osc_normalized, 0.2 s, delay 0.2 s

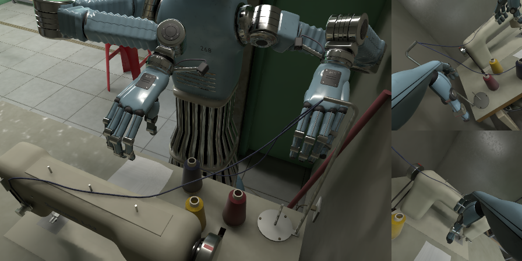R 500 51 246, 11 -1 -99, 99 -3 11, 80, tips 16 39 127, 25 135 127, 6 137 127, -11 136 122, -27 139 106. L 337 380 261, 0 0 -100, -100 0 0, 108, tips 16 -23 126, 25 -155 127, 6 -155 127, -11 -156 122, -28 -156 103. Camera 861 355 701, -67 -31 -68, -43 90 1

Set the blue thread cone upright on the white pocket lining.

[-0.189, 0.156, -0.157, -0.018, -0.059, -0.014, -0.28, 0.001, -0.008, -0.003, 0.000, -0.011, -0.005, 0.000, -0.010, 0.000, 0.000, 0.000, 0.000, 0.000, 0.000, 0.000, 0.000, 0.000, 0.000, 0.000, 0.000, 0.000, -1.00, 0.000, 0.000, 0.000, 0.000, 0.000, 0.000, 0.000, 0.000, 0.000, 0.000, 0.000, 0.000, 0.000, 0.000, 0.000]
